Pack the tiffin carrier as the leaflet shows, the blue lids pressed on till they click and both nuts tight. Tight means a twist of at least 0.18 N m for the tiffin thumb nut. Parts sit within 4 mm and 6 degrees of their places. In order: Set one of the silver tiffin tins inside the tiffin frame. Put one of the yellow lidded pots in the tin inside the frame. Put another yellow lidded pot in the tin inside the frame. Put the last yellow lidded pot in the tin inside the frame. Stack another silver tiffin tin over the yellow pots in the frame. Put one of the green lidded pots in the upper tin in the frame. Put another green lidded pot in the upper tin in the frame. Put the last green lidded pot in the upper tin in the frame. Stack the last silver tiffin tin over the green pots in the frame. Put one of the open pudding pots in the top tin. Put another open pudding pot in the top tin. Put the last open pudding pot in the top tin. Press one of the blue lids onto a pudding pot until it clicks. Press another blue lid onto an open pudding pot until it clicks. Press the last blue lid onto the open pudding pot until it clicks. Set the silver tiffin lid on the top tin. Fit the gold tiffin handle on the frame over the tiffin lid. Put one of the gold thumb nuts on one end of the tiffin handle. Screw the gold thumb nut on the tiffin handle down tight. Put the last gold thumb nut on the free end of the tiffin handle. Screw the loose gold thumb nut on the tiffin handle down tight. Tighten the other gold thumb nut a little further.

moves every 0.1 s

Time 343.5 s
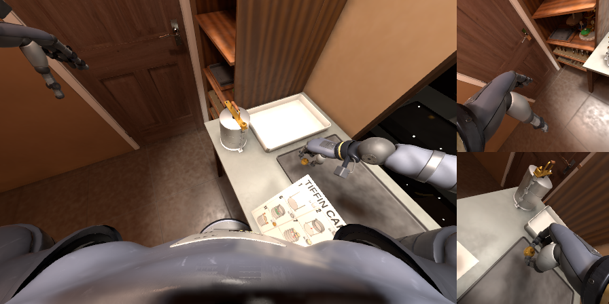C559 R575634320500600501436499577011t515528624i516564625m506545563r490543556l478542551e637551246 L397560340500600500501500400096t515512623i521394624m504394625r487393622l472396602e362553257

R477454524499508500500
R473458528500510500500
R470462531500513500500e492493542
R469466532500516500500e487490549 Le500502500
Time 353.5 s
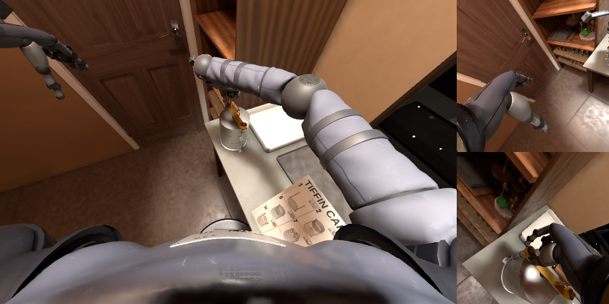C560 R497618388500600500575500566005t500533625i531560625m506545569r490542562l478541555e540558320 L398560340500600500501500400096t515512623i521394624m504394625r487393622l472396602e362554257

Rt510513498i493487497
Rt511508499
Ri494491497
Rt511507499
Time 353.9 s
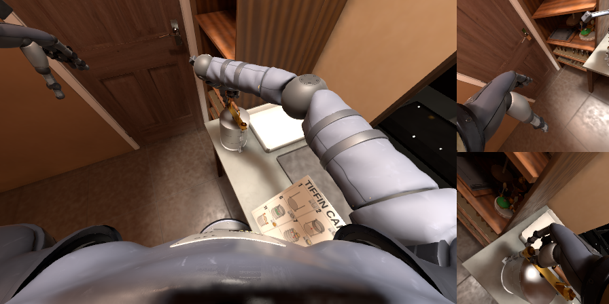C560 R497618388500600500575500566003t504534625i528559626m506545569r490542562l478541555e540558320 L398560340500600500501500400096t515512623i521394624m504394625r487393622l472396602e362554257

Rt511507498i493491496
Rt511509497i493490495
Rt512510497i493490496
Rt512511497i494489496
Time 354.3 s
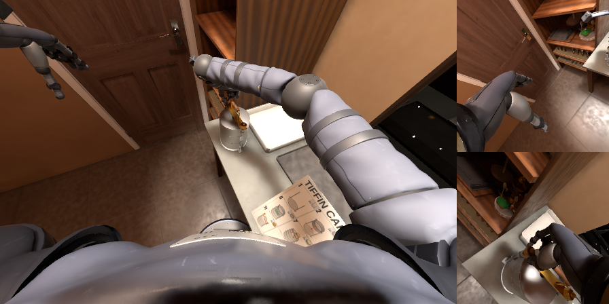C560 R497618388500600500575500566009t509529625i522562626m506545569r490542562l478541555e540558319 L397560340500600500501500400096t515512623i521394624m504394625r487393622l472396602e362554257

Rt511512496i495489496
Rt510514496
Rt504500499i496501500
Rt503498499i498503500
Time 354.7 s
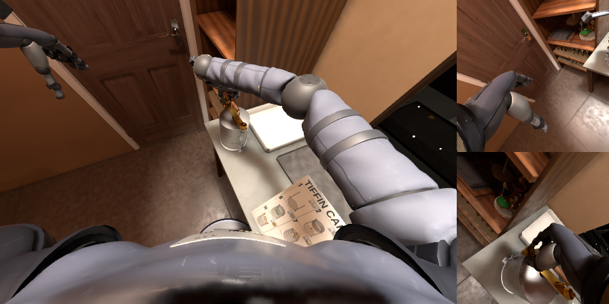C560 R497618388500600500575500566012t516527625i515564626m506545569r490542562l478541555e540558320 L397560340500600500501500400096t515512623i521394624m504394625r487393622l472396602e362554257

Rt502496500i499505500
Rt499497500i502504500
Rt492499500i508502500
Rt485503500i513497500
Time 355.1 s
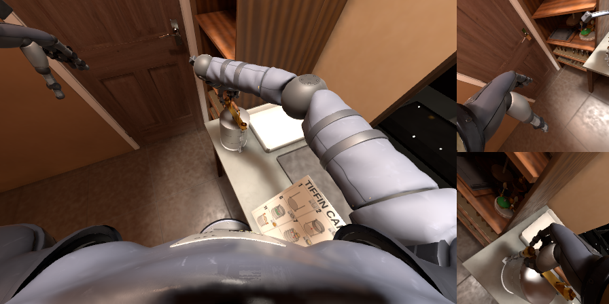C560 R497618388500600500575500566017t513524625i520568626m506545569r490542562l478541555e540558320 L398560340500600500501500400096t515512623i521394624m504394625r487393622l472396602e362554257

Rt484507500i515493500
Rt490509500i509492500
Rt500510499i501490498
Rt508512499i494488497
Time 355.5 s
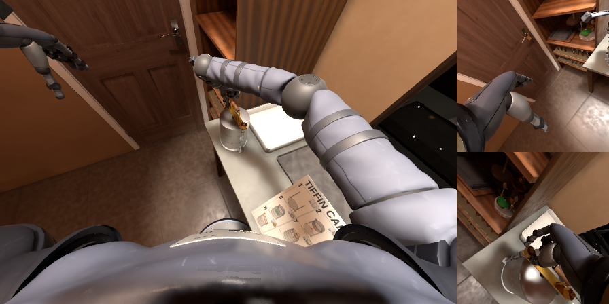C560 R497618388500600500575500566003t502534625i531559625m506545569r490542562l478541555e540558320 L398560340500600500501500400096t515512623i521394624m504394625r487393622l472396602e362554257

Rt510512498i492487496
Rt510507499i493491497
Rt510507499
Rt511507498i494491496
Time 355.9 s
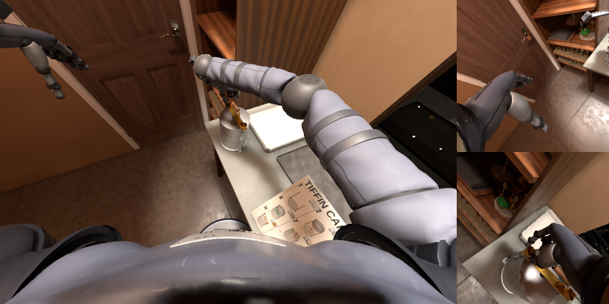C560 R497618388500600500575500566005t505533625i527560626m506545569r490542562l478541555e540558320 L398560340500600500501500400096t515512623i521394624m504394625r487393622l472396602e362554257

Rt511508498i494491496
Rt511509497i493490496
Rt511511497i493490496
Rt511512496i494489496
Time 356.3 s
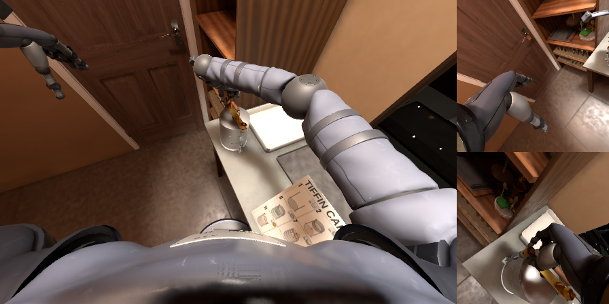C560 R497618388500600500575500566010t511529625i519563626m506545569r490542562l478541555e540558319 L398560340500600500501500400096t515512623i521394624m504394625r487393622l472396602e362554257

Rt510513496
Rt508514496
Rt503499500i499502500
Rt502496500i499505500
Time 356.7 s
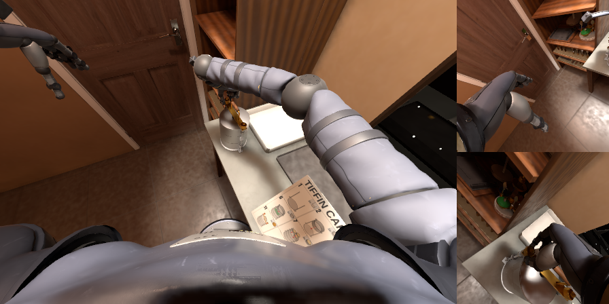C559 R497618388500600500575500566013t517527625i516564626m506545569r490542562l478541555e540558320 L397560340500600500501500400096t515512623i521394624m504394625r487393622l472396602e362554257

Rt500496500i499505500
Rt494498500i504503500
Rt487502500i511499500
Rt484506500i515495500
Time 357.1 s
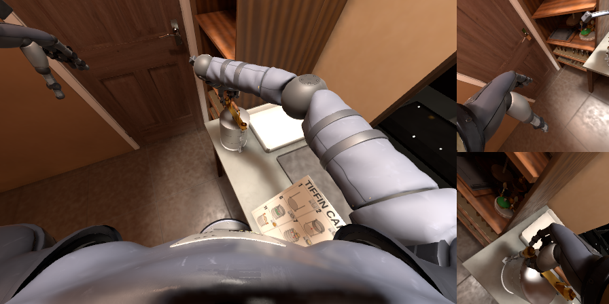C560 R497618388500600500575500566016t508525625i523567626m506545569r490542562l478541555e540558319 L398560340500600500501500400096t515512623i521394624m504394625r487393622l472396602e362554257

Rt488508499i512492499
Rt496509499i504491499
Rt505511499i497489498
Rt509513499i493487497
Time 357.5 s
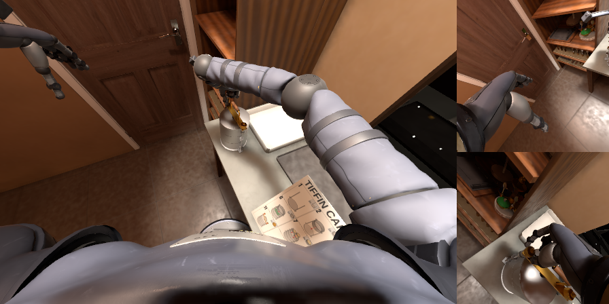C560 R497618388500600500575500566003t502534624i530559625m506545569r490542562l478541555e540558319 L398560340500600500501500400096t515512623i521394624m504394625r487393622l472396602e362554257

Rt511508499i494490497
Ri494491497
Rt511507499i494491497
Rt511508498i493491496
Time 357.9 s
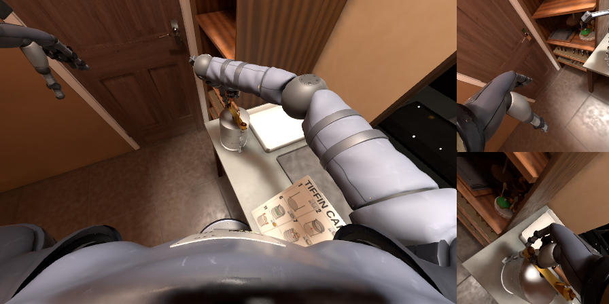C560 R497618388500600500575500566005t505533625i527560626m506545569r490542562l478541555e540558320 L397560340500600500501500400096t515512623i521394624m504394625r487393622l472396602e362554257

Rt511509497i493491495
Rt512510496i493490495
Rt512511496i494489496
Ri495488496
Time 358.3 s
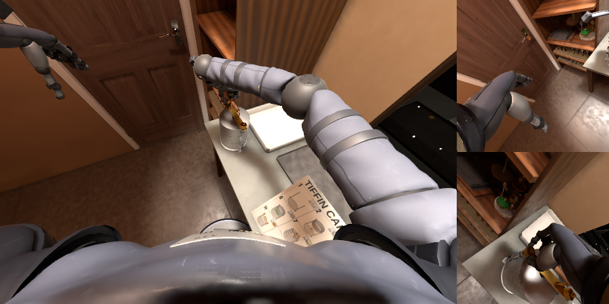C560 R497618388500600500575500566010t512529625i519563625m506545569r490542562l478541555e540558320 L397560340500600500501500400096t515512623i521394624m504394625r487393622l472396602e362554257

Rt509514496
Rt504500500i497501500
Rt502497500i498504500
Rt502496500i499505500
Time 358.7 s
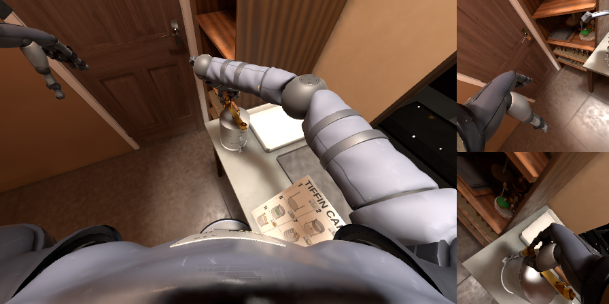C560 R497618388500600500575500566014t517526625i515565625m506545569r490542562l478541555e540558320 L398560340500600500501500400096t515512623i521394624m504394625r487393622l472396602e362554257

Rt498497500i503504500
Rt490500500i509501500
Rt484504500i514496500
Rt484508500i514493500
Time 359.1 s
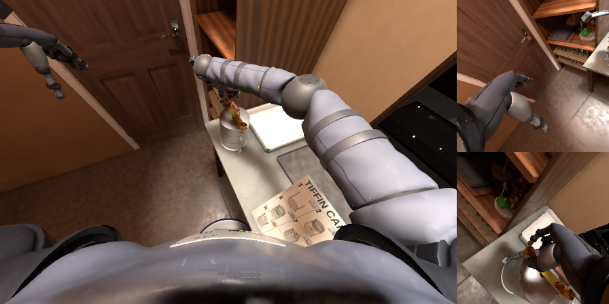C560 R497618388500600500575500566014t505526625i526566626m506545569r490542562l478541555e540558320 L398560340500600500501500400096t515512623i521394624m504394625r487393622l472396602e362554257

Rt492509499i507492499
Rt502511499i499490499
Rt509513498i494487497
Rt510511499i493487497
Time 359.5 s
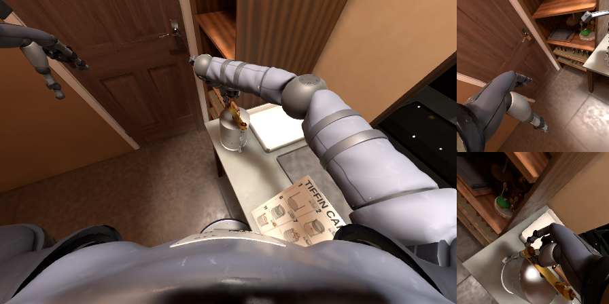C560 R497618388500600500575500566001t502536624i530558625m506545569r490542562l478541555e540558320 L398560340500600500501500400096t515512623i521394624m504394625r487393622l472396602e362554257

Rt511506500i494490497
Rt511506499i494491496
Rt512507498i494491496
Rt512508497i493491495
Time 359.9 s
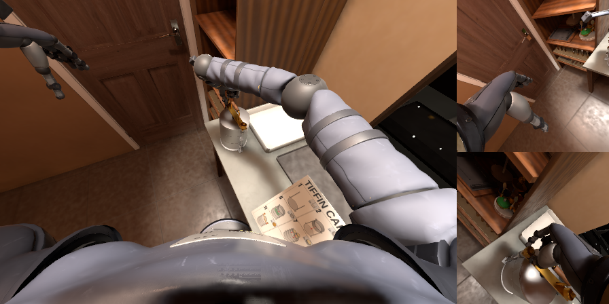C560 R497618388500600500575500566005t506532625i527560626m506545569r490542562l478541555e540558320 L397560340500600500501500400096t515512623i521394624m504394625r487393622l472396602e362554257

Rt512509497i493490496
Rt512510497i493490496
Rt511512496i494489496
Rt510513496
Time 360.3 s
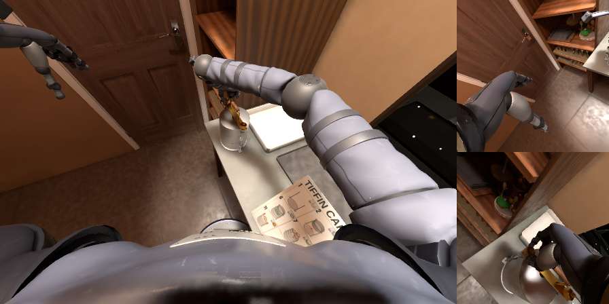C560 R497618388500600500575500566011t514528625i517563625m506545569r490542562l478541555e540558320 L397560340500600500501500400096t515512623i521394624m504394625r487393622l472396602e362554257

Rt508514496
Rt503499500i498503500
Rt502496499i499505500
Rt500496500i500505500
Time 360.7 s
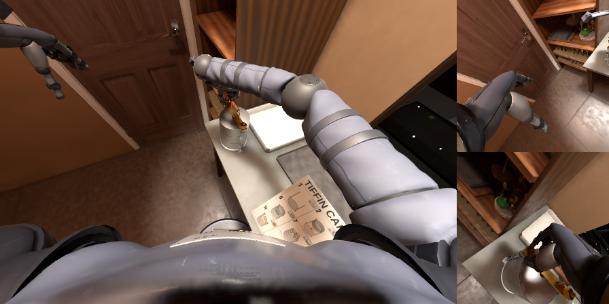C560 R497618388500600500575500566015t517526624i515566625m506545569r490542562l478541555e540558320 L398560340500600500501500400096t515512623i521394624m504394625r487393622l472396602e362554257

Rt493498500i506503500
Rt486502500i512498500
Rt484507500i515494500
Rt489508500i511492500
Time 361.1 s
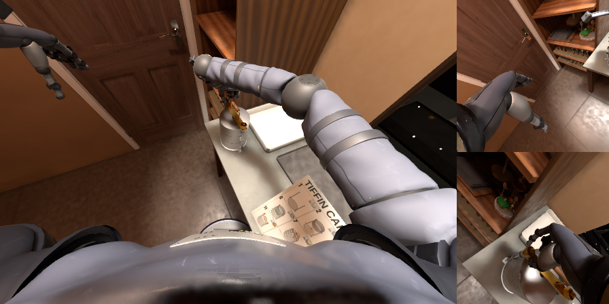C560 R497618388500600500575500566012t502528625i529564626m506545569r490542562l478541555e540558320 L398560340500600500501500400096t515512623i521394624m504394625r487393622l472396602e362554257

Rt498510500i503491499
Rt506512499i495488498
Rt510513498i492487496
Rt511507499i494490497
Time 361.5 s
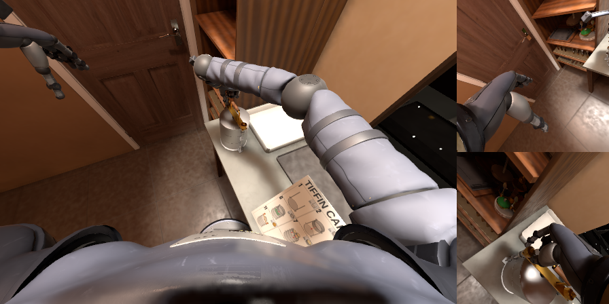C560 R497618388500600500575500566002t502535624i529558626m506545569r490542562l478541555e540558319 L398560340500600500501500400096t515512623i521394624m504394625r487393622l472396602e362554257

Ri494491497
Rt511507498i494491496
Rt511508498i493491496
Rt511509497i493490496
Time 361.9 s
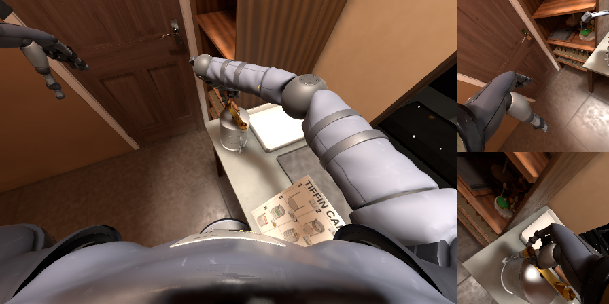C560 R497618388500600500575500566007t507531625i525561626m506545569r490542562l478541555e540558320 L397560340500600500501500400096t515512623i521394624m504394625r487393622l472396602e362554257

Rt512511497i494490496
Rt511512496i494489496
Rt510513496
R500500500t509514496
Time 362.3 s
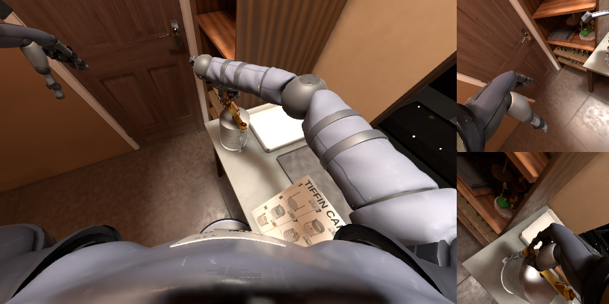C560 R497618388500600500575500566011t515528625i517563626m506545569r490542562l478541555e540558320 L397560340500600500501500400096t515512623i521394624m504394625r487393622l472396602e362554257

Rt503500500i498502500
Rt502497500i498505500
Rt501496500i499505500
Rt496497499i503503499
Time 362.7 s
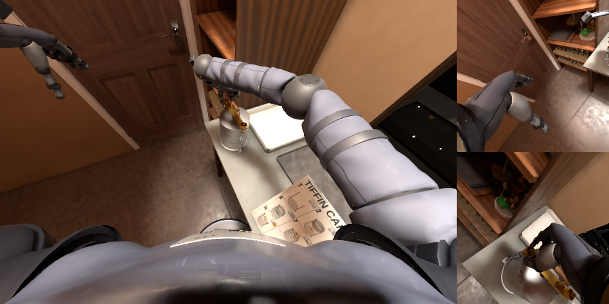C560 R497618388500600500575500566016t517525625i515567626m506545569r490542562l478541555e540558320 L398560340500600500501500400096t515512623i521394624m504394625r487393622l472396602e362554257

Rt489500500i510500500
Rt484505500i515495500
Rt486508500i514493500
Rt494509499i506492499
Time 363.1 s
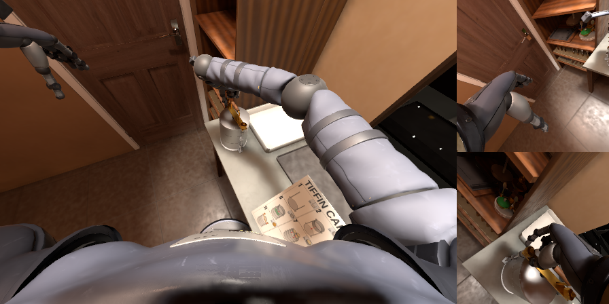C560 R497618388500600500575500566012t502528625i530564626m506545569r490542562l478541555e540558320 L398560340500600500501500400096t515512623i521394624m504394625r487393622l472396602e362554257

Rt503511499i497490498
Rt510513499i493487497
Rt511508500
Ri494491497
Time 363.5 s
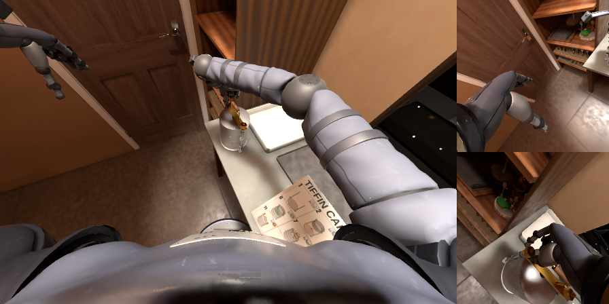C560 R497618388500600500575500566002t503535625i529558625m506545569r490542562l478541555e540558319 L398560340500600500501500400096t515512623i521394624m504394625r487393622l472396602e362554257

Rt511507499
Rt511508498i493491496
Rt511509497i493490496
Rt512510496i493490495
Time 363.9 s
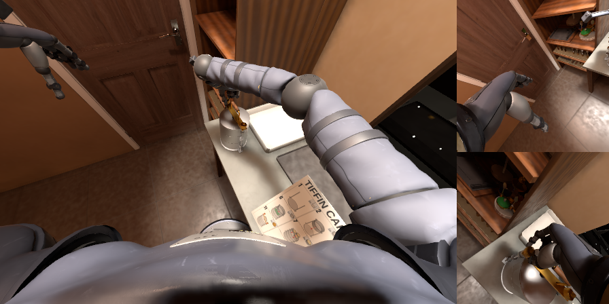C560 R497618388500600500575500566008t508531625i524561626m506545569r490542562l478541555e540558320 L398560340500600500501500400096t515512623i521394624m504394625r487393622l472396602e362554257

Rt512511496i494489496
Ri495489496
Rt509514496
R500500500t504500500i496501500
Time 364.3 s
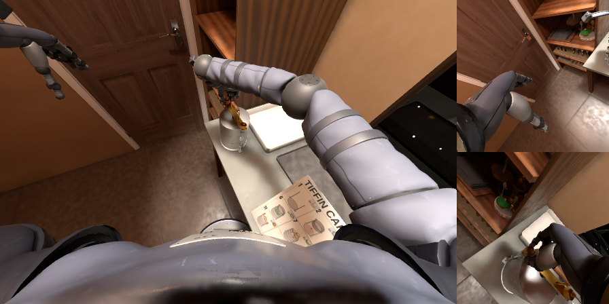C559 R497618388500600500575500566011t515528625i516563626m506545569r490542562l478541555e540558320 L397560340500600500501500400096t515512623i521394624m504394625r487393622l472396602e362554257

Rt503498499i498503500
Rt502496499i498505500
Rt499497500i501504500
Rt492499500i508502500
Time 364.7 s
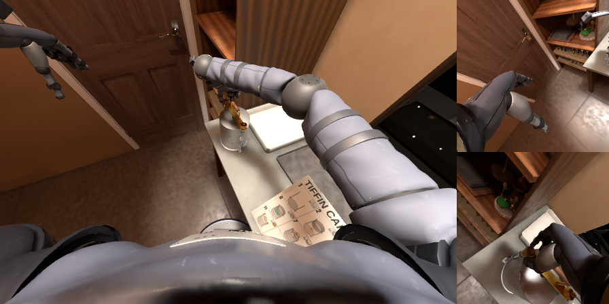C560 R497618388500600500575500566017t516524625i516568626m506545569r490542562l478541555e540558319 L398560340500600500501500400096t515512623i521394624m504394625r487393622l472396602e362554257

Rt486503500i514497500
Rt484507500i515493500
Rt490509500i509492500
Rt499510500i500490499
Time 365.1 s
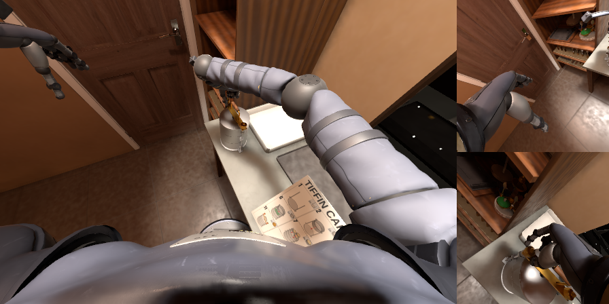C560 R497618388500600500575500566007t500531625i532561626m506545569r490542562l478541555e540558320 L398560340500600500501500400096t515512623i521394624m504394625r487393622l472396602e362554257

Rt507513499i494488497
Rt510512498i493487496
Rt511507499i494490497
hold
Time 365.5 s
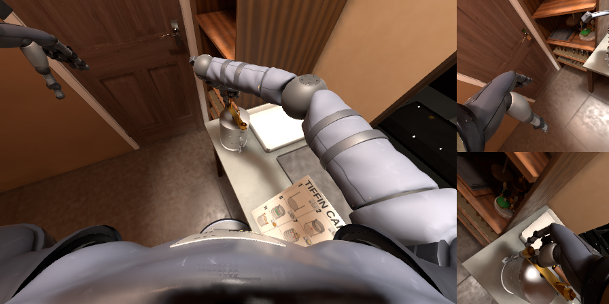C560 R497618388500600500575500566002t503535625i529559626m506545569r490542562l478541555e540558320 L398560340500600500501500400096t515512623i521394624m504394625r487393622l472396602e362554257

Rt511507499i493491496
Rt511508498
Rt512508497i493490495
Rt512510496i493490495
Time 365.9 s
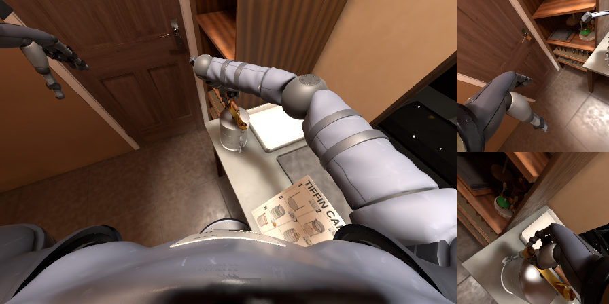C560 R497618388500600500575500566007t507531625i523562626m506545569r490542562l478541555e540558319 L397560340500600500501500400096t515512623i521394624m504394625r487393622l472396602e362554257

Rt513511497i494489496
Rt512512496i496488496
hold
Rt504499500i497502500
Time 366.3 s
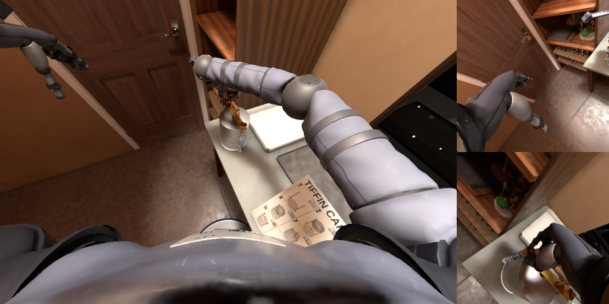C559 R497618388500600500575500566011t516528625i516563626m506545569r490542562l478541555e540558320 L397560340500600500501500400096t515512623i521394624m504394625r487393622l472396602e362554257

Rt502496500i498505500
Rt501496500
Rt495498500i505503500
Rt488501500i512499500
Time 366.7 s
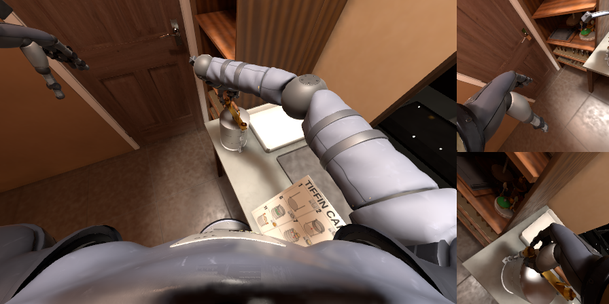C560 R497618388500600500575500566017t514524625i518568626m506545569r490542562l478541555e540558320 L398560340500600500501500400096t515512623i521394624m504394625r487393622l472396602e362554257

Rt484506500i515494500
Rt488508500i512492500
Rt496509499i504491499
Rt505512499i497489498
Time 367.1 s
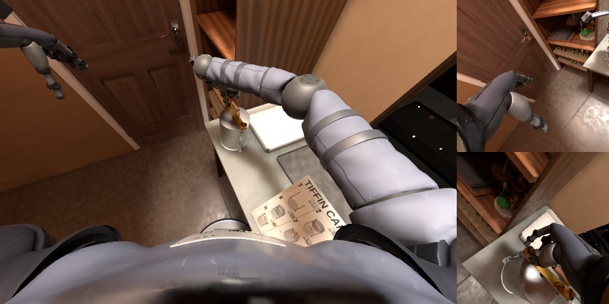C560 R497618388500600500575500566004t501533625i531559625m506545569r490542562l478541555e540558320 L398560340500600500501500400096t515512623i521394624m504394625r487393622l472396602e362554257

Rt510513498i493487496
Rt510508500i493490497
Rt510507499
Rt511507499i494491497
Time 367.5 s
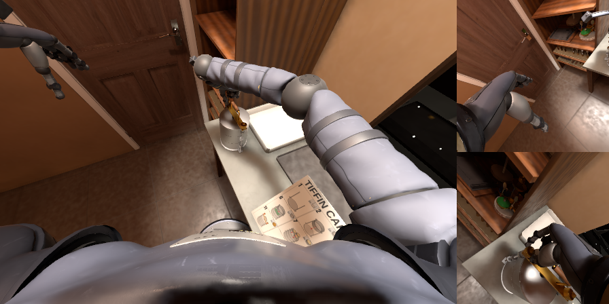C560 R497618388500600500575500566003t504534625i528559626m506545569r490542562l478541555e540558320 L397560340500600500501500400096t515512623i521394624m504394625r487393622l472396602e362554257

Rt511507498i493491496
Rt512508497i493490495
Rt512509496i493490495
Rt512511496i494489495
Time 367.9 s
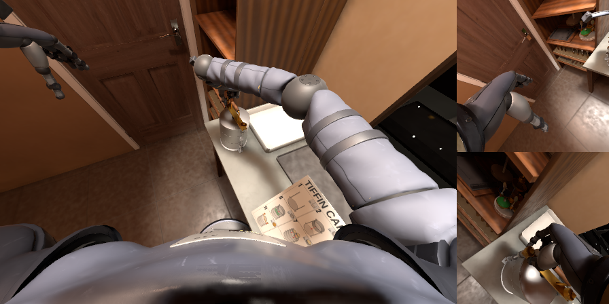C560 R497618388500600500575500566009t509530624i521562625m506545569r490542562l478541555e540558319 L397560340500600500501500400096t515512623i521394624m504394625r487393622l472396602e362554257

Rt511512496i495489496
Rt510514496
Rt504500500i497501500
Rt502497500i498504500
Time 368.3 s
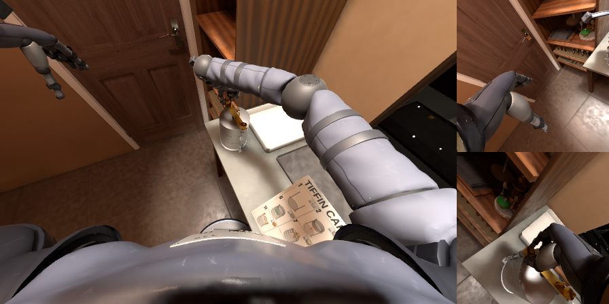C559 R497618388500600500575500566012t516527625i515564625m506545569r490542562l478541555e540558320 L397560340500600500501500400096t515512623i521394624m504394625r487393622l472396602e362554257

Rt501496500i499505500
Rt498497500i503504500
Rt490500500i509501500
Rt485504500i514496500
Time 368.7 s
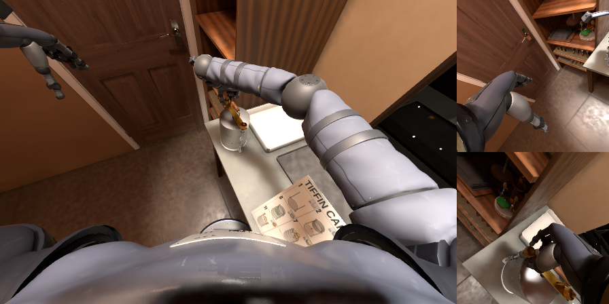C560 R497618388500600500575500566017t511525625i521568625m506545569r490542562l478541555e540558320 L398560340500600500501500400096t515512623i521394624m504394625r487393622l472396602e362554257

Rt485508500i514493500
Rt492509500i508492500
Rt501511499i499490498
Rt509513499i494487497
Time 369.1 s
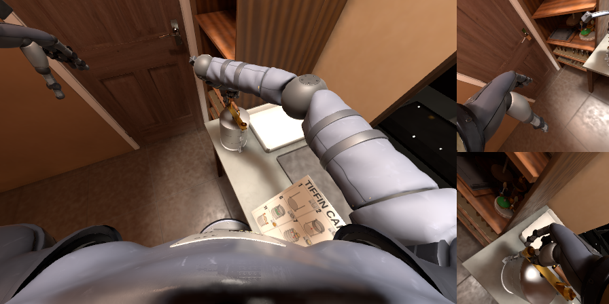C560 R497618388500600500575500566002t501535625i530559625m506545569r490542562l478541555e540558320 L398560340500600500501500400096t515512623i521394624m504394625r487393622l472396602e362554257

Rt510512498i493487496
Rt511506499i494490497
Rt511506499
Rt512506498i493491496
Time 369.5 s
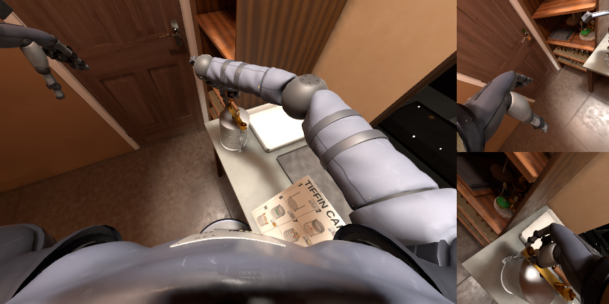C560 R497618388500600500575500566004t504534625i528559626m506545569r490542562l478541555e540558320 L397560340500600500501500400096t515512623i521394624m504394625r487393622l472396602e362554257

Rt512508498i493491496
Rt512509497i492491496
Rt512510497i493490496
Rt512512496i494489496
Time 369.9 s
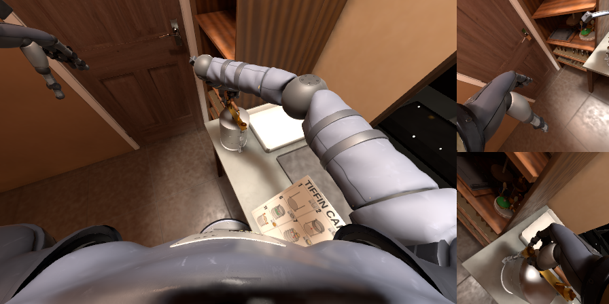C560 R497618388500600500575500566009t509530625i521562626m506545569r490542562l478541555e540558320 L397560340500600500501500400096t515512623i521394624m504394625r487393622l472396602e362554257

Rt511513496
hold
Rt503498500i498503500
Rt502496500i499505500
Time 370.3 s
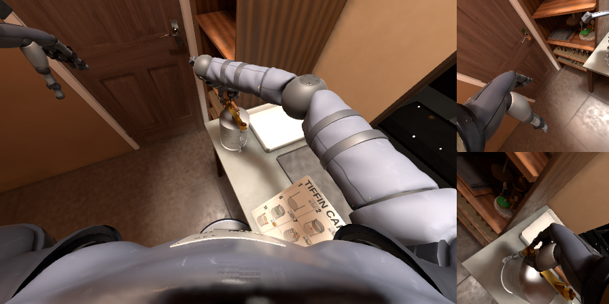C559 R497618388500600500575500566013t516527625i515564626m506545569r490542562l478541555e540558320 L397560340500600500501500400096t515512623i521394624m504394625r487393622l472396602e362554257

Rt500496500i500505500
Rt493498500i506503500
Rt486502500i512498500
Rt484507500i515494500
